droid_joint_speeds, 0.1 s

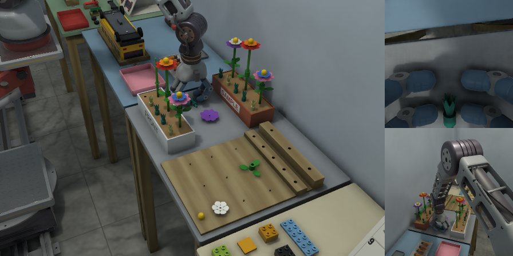R joints 46 53 89 1 38 -41, 720 -443 3, 0 1 -100, 100 -8 0, 23, tips 19 -19 131, 18 19 131, -18 19 131, -18 -19 130. Torso joints 408. Base. Camera 286 -1369 734, 33 69 -64, 90 -43 0

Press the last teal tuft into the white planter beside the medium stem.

[-0.01, 0.05, -0.02, 0.00, -0.02, 0.01, 0.82, 0.000, 0.000, 0.000, 0.000, 0.000, 0.000, 0.000, 0.000, 0.000, 0.000, 0.000, 0.000, 0.000, 0.000, 0.000, 0.00]
